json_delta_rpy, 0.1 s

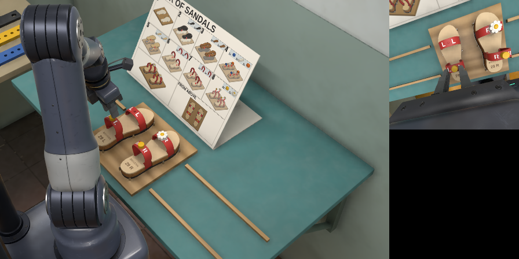R 313 266 124, 18 0 -98, 0 -100 0, 25. Base. Camera -180 -645 1176, 44 50 -75, 76 -65 0

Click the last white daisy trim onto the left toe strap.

{"arm": {"position": {"x": 0.2, "y": -0.8, "z": 1.3}}}
